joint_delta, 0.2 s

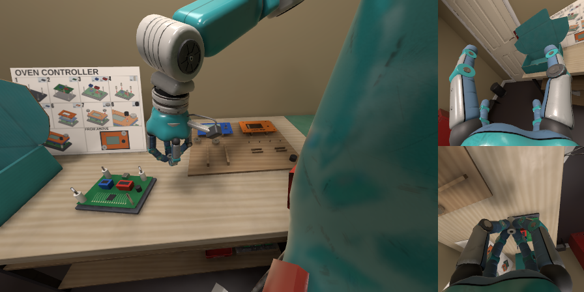R joints 69 63 -90 129 56 -65 25, 368 -219 123, 22 7 -97, 42 90 16, 9, tips 0 -12 122, 13 0 123, 0 10 123, -10 0 123. L joints -61 73 37 143 -62 -10 -123, 344 406 368, 95 -30 -7, -29 -94 17, 126, tips 0 73 123, 73 0 123, 0 -73 123, -73 0 123. Torso joints 484. Base. Head -55 36. Camera 126 -72 343, 46 -66 -59, -82 -57 0

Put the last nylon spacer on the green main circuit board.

R523412508431532500446491t500510494i484498491m501487493r514498492 L501500500500500501500500 B500500500
